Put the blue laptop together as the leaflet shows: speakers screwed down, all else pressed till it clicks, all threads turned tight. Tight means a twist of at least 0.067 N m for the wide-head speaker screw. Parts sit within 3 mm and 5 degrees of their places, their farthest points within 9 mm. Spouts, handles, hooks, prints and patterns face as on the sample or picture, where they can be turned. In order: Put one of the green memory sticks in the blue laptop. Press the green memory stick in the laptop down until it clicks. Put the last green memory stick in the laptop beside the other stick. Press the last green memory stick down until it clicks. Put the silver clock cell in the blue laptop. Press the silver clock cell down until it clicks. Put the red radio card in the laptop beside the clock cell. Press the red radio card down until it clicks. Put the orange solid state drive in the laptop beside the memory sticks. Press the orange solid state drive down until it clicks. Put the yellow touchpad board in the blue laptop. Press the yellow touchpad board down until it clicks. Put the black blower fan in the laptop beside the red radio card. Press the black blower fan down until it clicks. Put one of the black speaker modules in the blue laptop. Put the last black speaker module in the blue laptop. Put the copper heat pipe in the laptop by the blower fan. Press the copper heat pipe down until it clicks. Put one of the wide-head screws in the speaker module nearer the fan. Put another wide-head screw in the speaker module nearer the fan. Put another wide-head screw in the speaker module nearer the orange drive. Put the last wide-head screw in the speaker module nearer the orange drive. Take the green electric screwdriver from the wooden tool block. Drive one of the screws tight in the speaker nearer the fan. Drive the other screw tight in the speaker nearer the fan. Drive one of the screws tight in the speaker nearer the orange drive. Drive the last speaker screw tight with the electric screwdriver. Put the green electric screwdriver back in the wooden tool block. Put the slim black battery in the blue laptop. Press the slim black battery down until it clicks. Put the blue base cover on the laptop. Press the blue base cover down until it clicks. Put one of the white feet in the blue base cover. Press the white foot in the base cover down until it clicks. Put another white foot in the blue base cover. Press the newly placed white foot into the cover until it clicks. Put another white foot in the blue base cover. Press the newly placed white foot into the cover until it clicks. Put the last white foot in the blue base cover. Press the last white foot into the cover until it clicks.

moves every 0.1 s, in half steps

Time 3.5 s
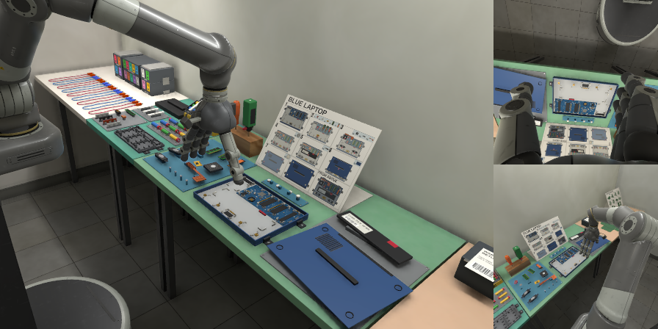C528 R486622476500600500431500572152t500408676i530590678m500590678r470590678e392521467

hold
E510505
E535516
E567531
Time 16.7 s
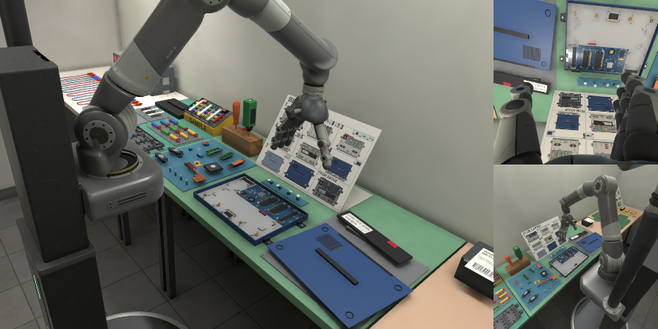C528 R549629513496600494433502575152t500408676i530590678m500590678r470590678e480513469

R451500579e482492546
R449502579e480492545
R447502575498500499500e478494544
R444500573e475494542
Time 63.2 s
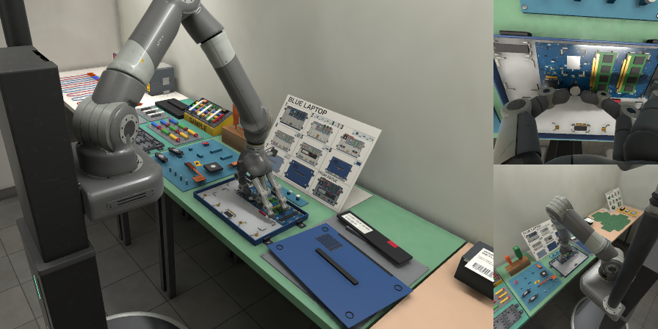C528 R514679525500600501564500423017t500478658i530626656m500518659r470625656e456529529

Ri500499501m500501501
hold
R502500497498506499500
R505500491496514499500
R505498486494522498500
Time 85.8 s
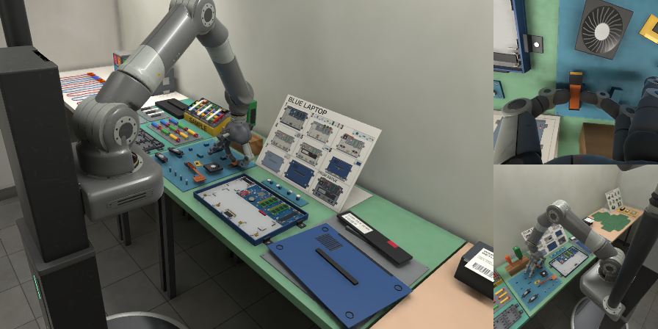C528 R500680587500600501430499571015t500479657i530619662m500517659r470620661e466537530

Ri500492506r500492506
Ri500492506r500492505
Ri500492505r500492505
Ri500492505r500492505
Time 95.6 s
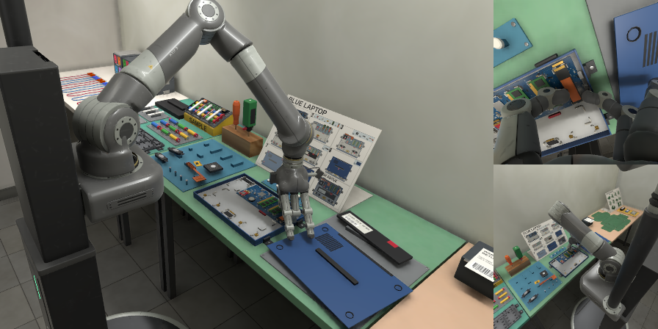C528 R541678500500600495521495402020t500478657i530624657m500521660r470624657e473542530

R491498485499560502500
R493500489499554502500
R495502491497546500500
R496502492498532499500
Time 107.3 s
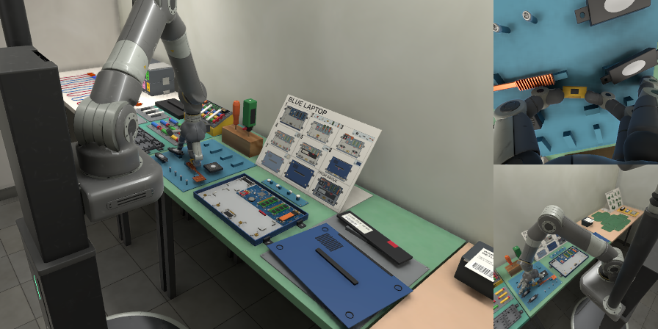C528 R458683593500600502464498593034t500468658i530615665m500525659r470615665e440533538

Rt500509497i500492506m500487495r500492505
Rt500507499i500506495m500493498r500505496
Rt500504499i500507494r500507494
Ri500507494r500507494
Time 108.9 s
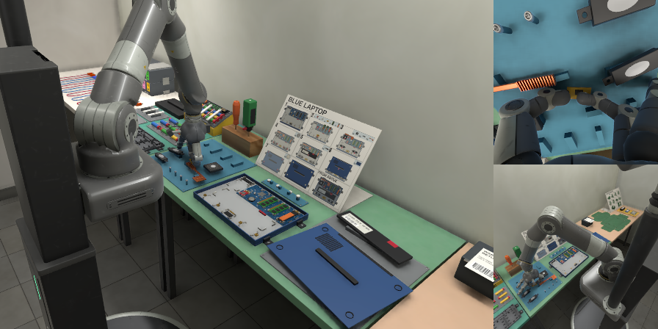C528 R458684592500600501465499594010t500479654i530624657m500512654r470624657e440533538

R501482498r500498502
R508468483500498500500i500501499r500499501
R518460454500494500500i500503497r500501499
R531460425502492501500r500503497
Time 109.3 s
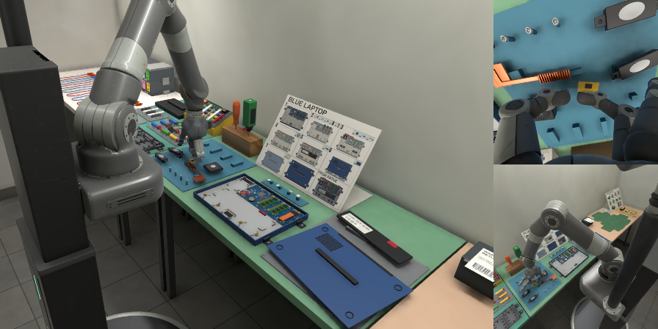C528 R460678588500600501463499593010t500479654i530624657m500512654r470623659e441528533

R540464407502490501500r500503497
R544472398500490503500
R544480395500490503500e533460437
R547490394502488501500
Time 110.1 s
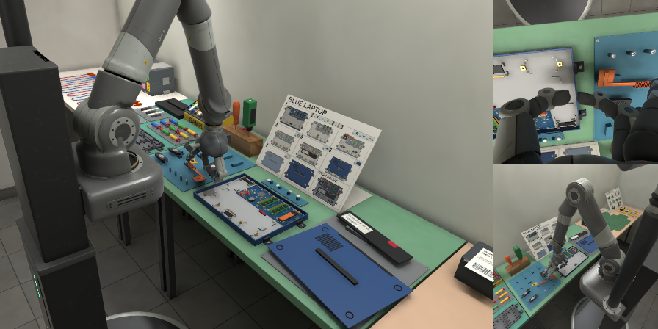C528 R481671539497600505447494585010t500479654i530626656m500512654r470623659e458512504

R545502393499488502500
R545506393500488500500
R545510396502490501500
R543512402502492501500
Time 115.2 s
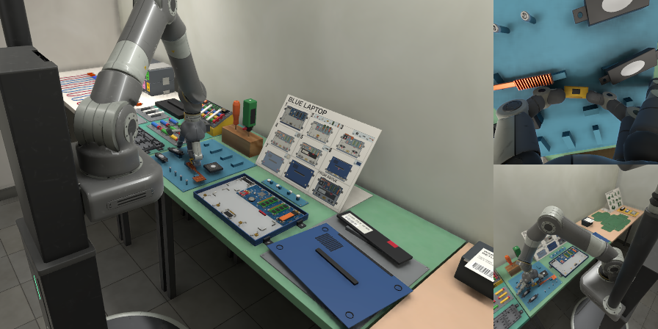C528 R457683594500600500464500593034t500471658i530625657m500528660r470622660e440534539

Rt500506497i500493506m500487495r500494505
Ri500492506r500492506
Rt500508497i500492506m500487495r500492506
Rt500509497i500492506r500492506
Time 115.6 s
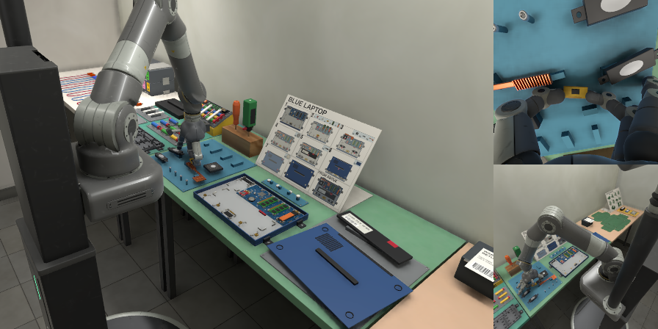C528 R457683594500600501464499593034t500470658i530618663m500527660r470617664e440534538

Ri500492506r500493505
R501506496
Ri500507494r500506495
Ri500507494r500506495
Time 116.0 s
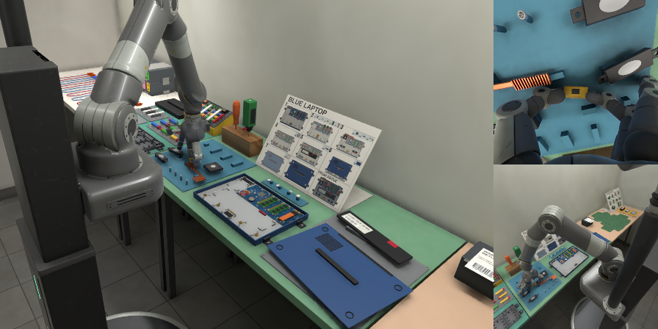C528 R457683594500600503464497593034t500470658i530614665m500527660r470613666e441533538

Ri500507494
Rt500506498i500506495m500486494r500506495
Ri500503498
Ri500502499r500506495
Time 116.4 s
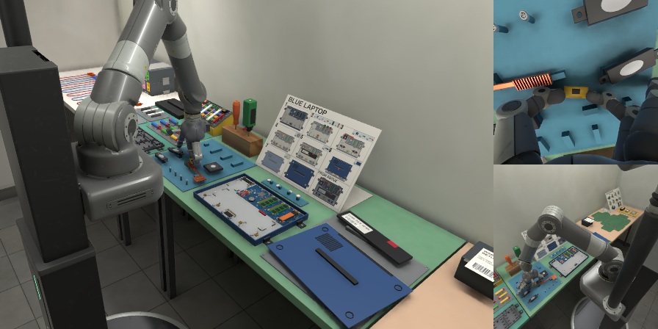C528 R457683594500600501464499593034t500470658i530624657m500527660r470618663e441534538

Ri500501499r500507494
hold
hold
hold
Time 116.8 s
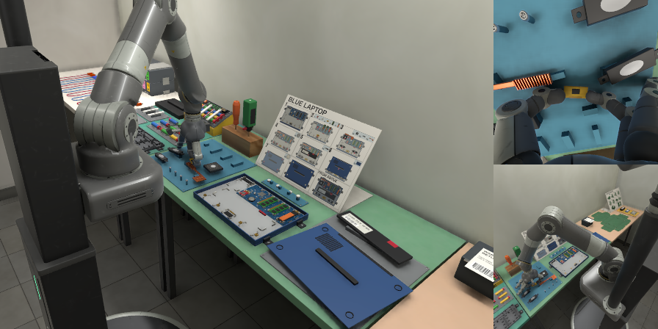C528 R457683594500600501464499593034t500470658i530622659m500527660r470625657e440534539

R501492496
R503476490
R515462464500496500500
R529458434502494501500
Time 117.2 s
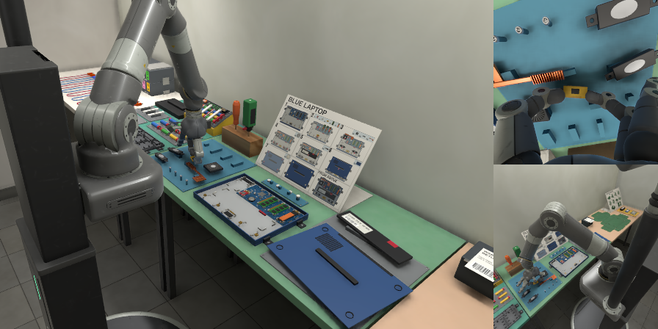C528 R460677588500600500463500593033t500470659i530622659m500526660r470625657e441529535

R538460413502492501500
R542466401502490501500
R544478395502488501500
R546488392500488503500
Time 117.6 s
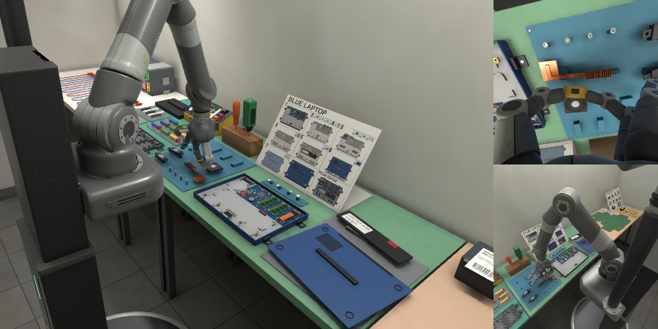C528 R468671569499600503456497590033t500470659i530622659m500526660r470625657e448518520

R548494393500490503500
R546498392500490503500
R545500390502490501500
R546502392502490501500
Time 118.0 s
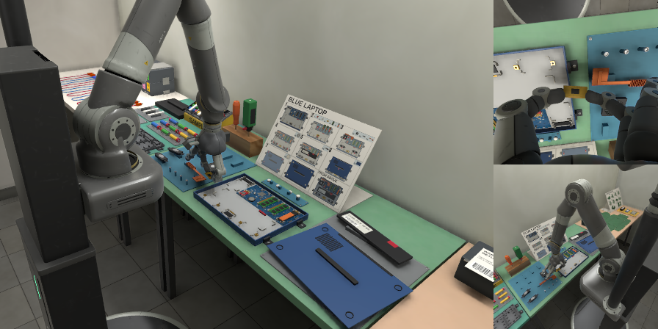C528 R478671545497600504449495586033t500470659i530622659m500526660r470625657e458512506

R548502393502488501500
R546504392502488501500
R544508395500490500500
R544510398500490500500
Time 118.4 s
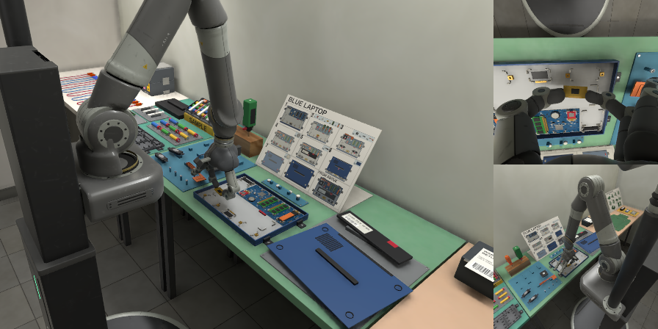C528 R489672519496600506440493580033t500470659i530622659m500526660r470625657e468510490

R540514409502492501500
R533516422502494501500
R522522449500496500500
R509524479
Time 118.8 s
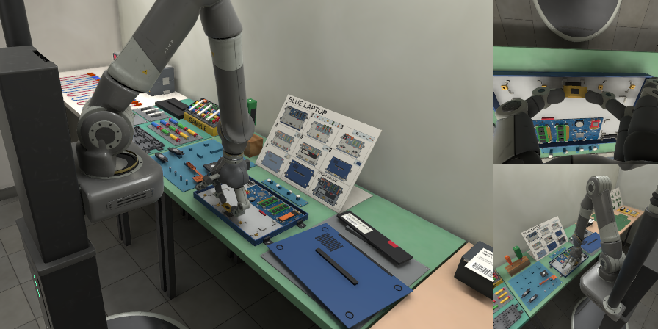C528 R495676504495600507437491577033t500470659i530622659m500526660r470625657e477512478

R502516497
R500506500
hold
hold
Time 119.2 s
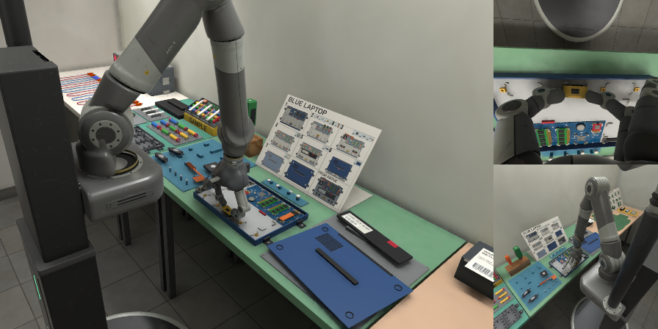C528 R495678504495600507437492577033t500470659i530622659m500526660r470625657e479514479

R502508501499498502500
R502514501
R502516501498498499500
R499512502
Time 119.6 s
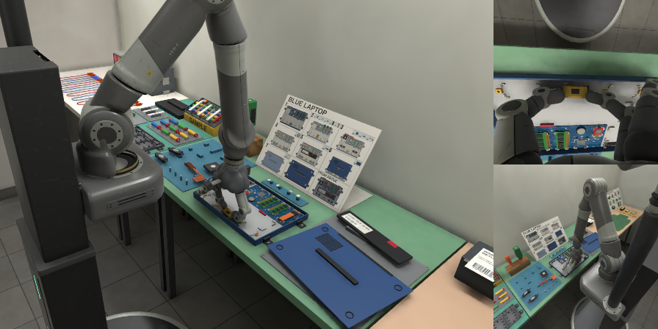C528 R496680504495600506436492576034t500470658i530622659m500526660r470625657e481516481

R499506502500500500500r500497502
Rt500505498
Rr500497502
Rr500497503
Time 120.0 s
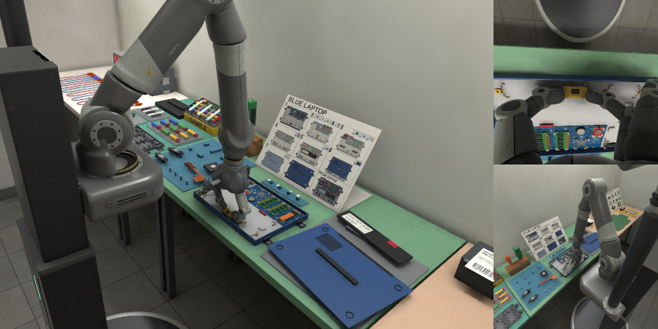C528 R496680505495600505436493576034t500469657i530622659m500526660r470622659e481516482

Rt500504499i500502498m500490496r500498502
Rt500502500i500501499m500497499r500499500
Rt500499500i500501500m500501500r500501498
Rt500498500i500501499m500502500
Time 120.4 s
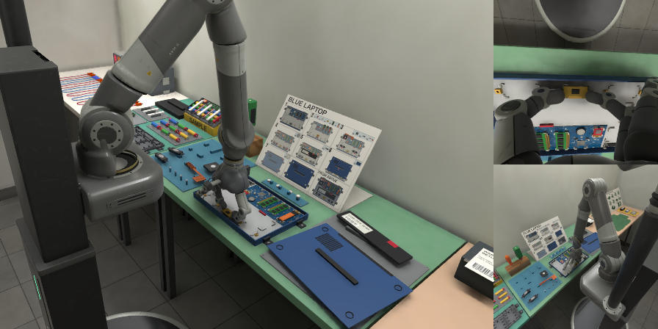C528 R496680505495600505436493576034t500469657i530621660m500527660r470620660e481516482

Rt500497501m500503500
Rt500497501
Rt500497501i500500501
Rt500497501
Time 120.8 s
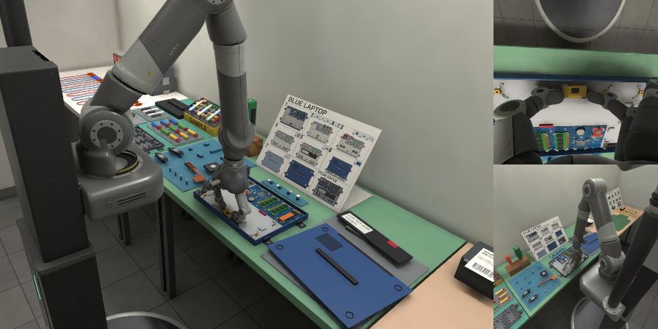C528 R495681505495600505436493576038t500468656i530623659m500529661r470621659e481516482

Rt500496502i500500501
hold
Rt500496502
R500500500
R501496498t500496502
R501492498
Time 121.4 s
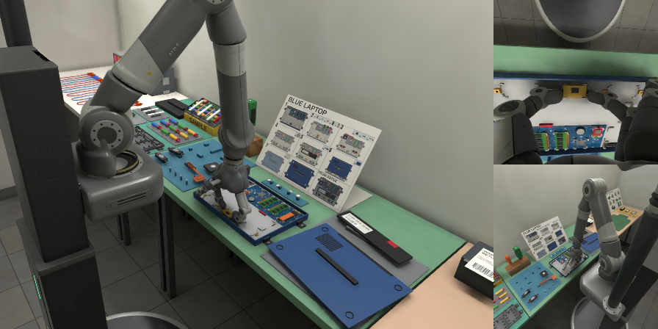C528 R496680505495600506436493576041t500466658i530622660m500530661r470621659e480516482

R500490500t500500501i500501499m500501500r500501500
Rt500502500i500502498
Rt500503499r500502499
Ri500502498r500502499
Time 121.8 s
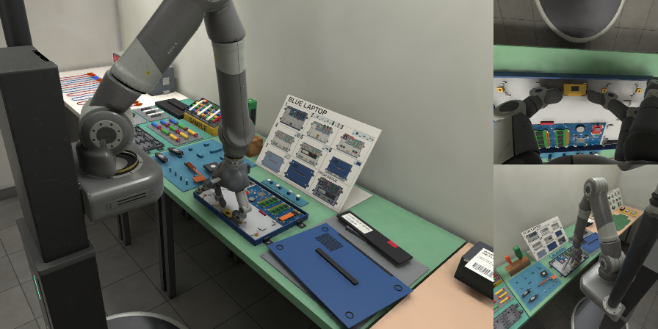C528 R496679505495600506436492576041t500466658i530624658m500530661r470624658e480515481

hold
R497498500t500501500m500500499
R486498512502500501500
R476498522503500502500
R474500523
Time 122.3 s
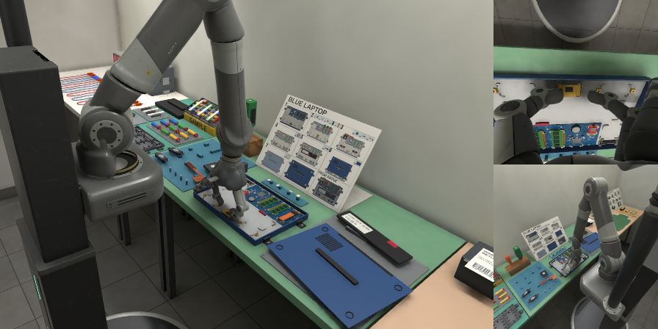C528 R493679506494600507436491576040t500467658i530624657m500530660r470625657e479515481

R478504518502498501500
R487506510
R495508504502500501500
R500510500
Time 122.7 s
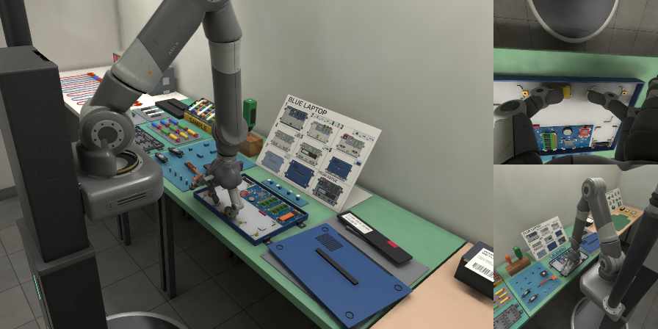C528 R490679510493600507436490576039t500468657i530624657m500530660r470625657e479515483

R500512500
R499516502t500499502
R497518500
R496520502t500498504
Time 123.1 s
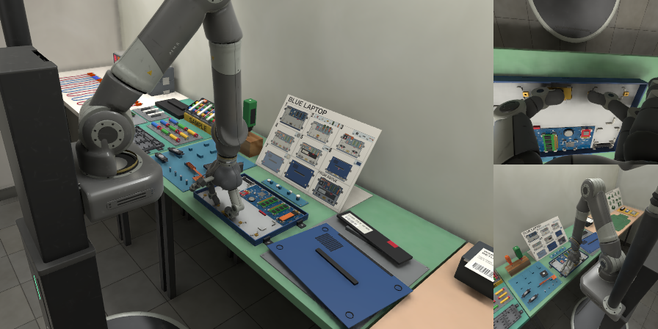C528 R490680509494600507436491576038t500469655i530624657m500530660r470625657e480516485

R498524503
R496526505t500497506
R496530505t500496507
Rt500496508
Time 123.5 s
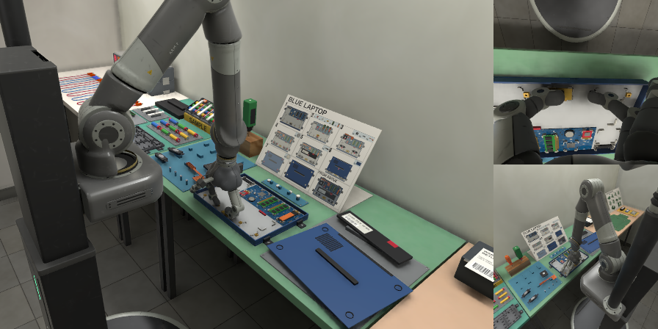C528 R490681509496600506436493576037t500470653i530624657m500530660r470625657e479516487

Rt500495509
Rt500494510m500500501
Rt500494511
Rt500493511
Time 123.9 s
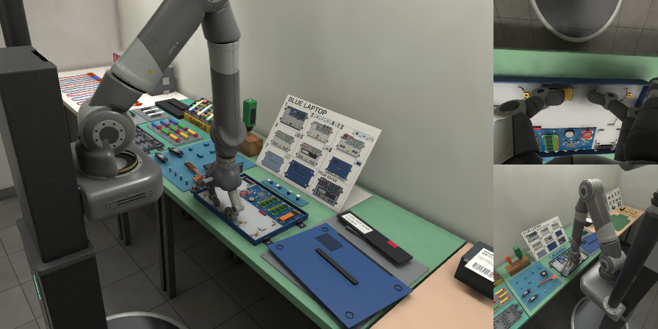C528 R490681509496600506436493577037t500470654i530624657m500530660r470625657e479516487

R495530504t500492512
R494534505
Rt500491512
Rt500490513
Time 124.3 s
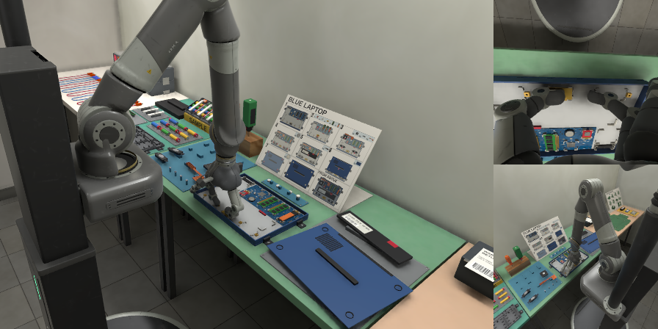C528 R490681509497600505436494577037t500470654i530624657m500530660r470625657e478516488

Rt500489513
Rt500489513
R496534505t500488513
R495520504
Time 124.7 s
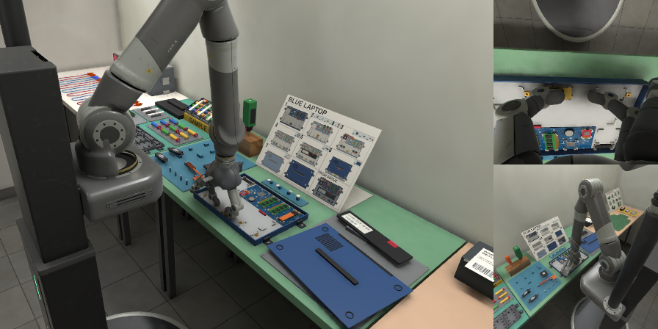C528 R490680509497600505436494577037t500470656i530624657m500530660r470625657e477516489

R495504504
R499484502t500489510e505492458
R501466498t500490507
R501462496t500494502
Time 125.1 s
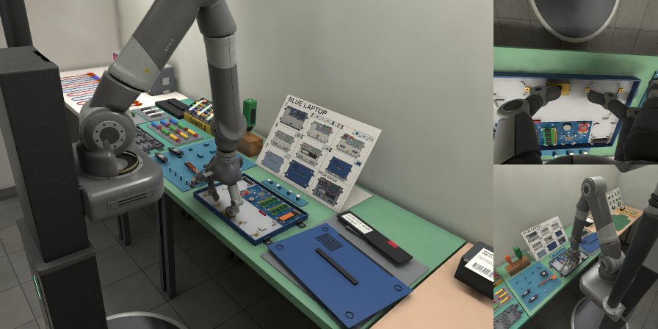C528 R490677510495600506435492576045t500461667i530624657m500530660r470625657e474512483

R498470499t500505493
R500486503t500508491
R502498501t500507492
Rt500504495
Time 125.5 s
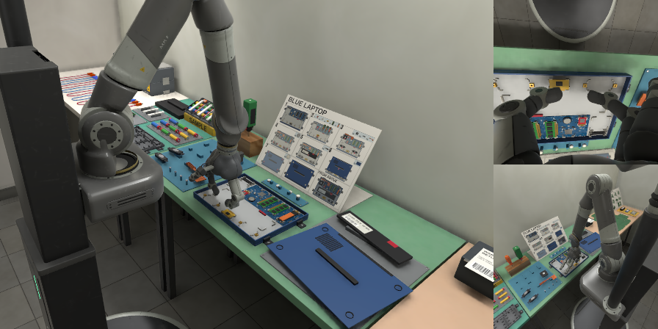C528 R489671510493599508436490576042t500465661i530624657m500530660r470625657e471510479

hold
R499500502500502500500t500495501m500507503
R497500513500510500500t500494503
R495500529498520499500t500495503
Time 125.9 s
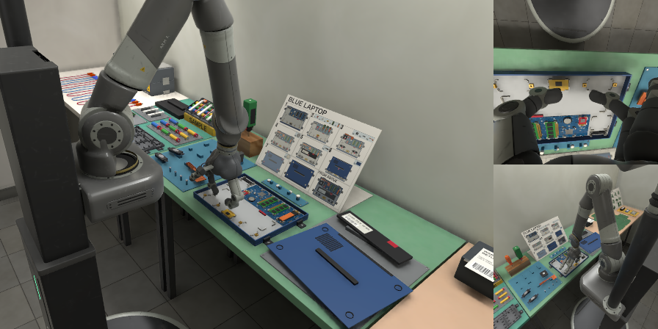C528 R489671511493599508438490578048t500464659i530624657m500535663r470625657e471510480

R491498551497536500500
R487498569494550501500
R487498576494556501500
R487498579497558500500
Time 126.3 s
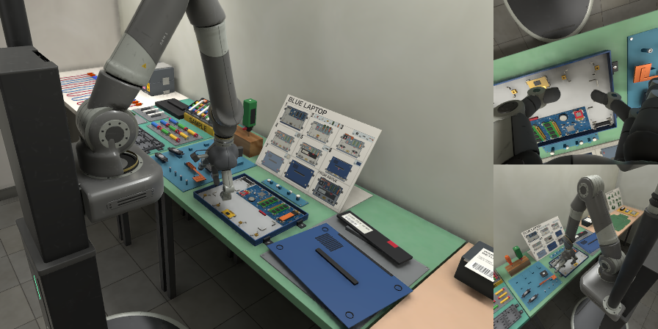C528 R487671525496600506469493595052t500462661i530624657m500537663r470625657e465510493

R486500580498558499500
R486500580498560499500
R485500582498560499500
R485500582498560499500
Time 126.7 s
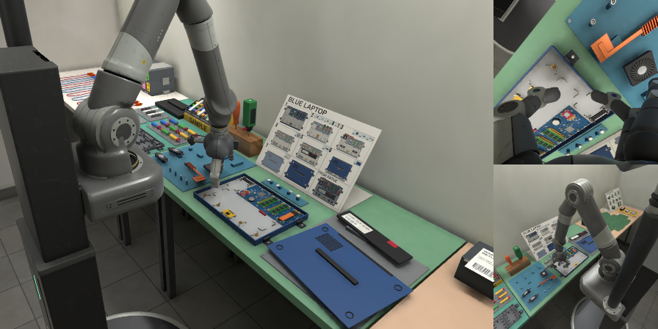C528 R484671542499600506515495599052t500461661i530624657m500537663r470625657e456512507

R485500582498560499500
R485500582498560499500
R486500580501560498500
R487500579501558498500e441526556
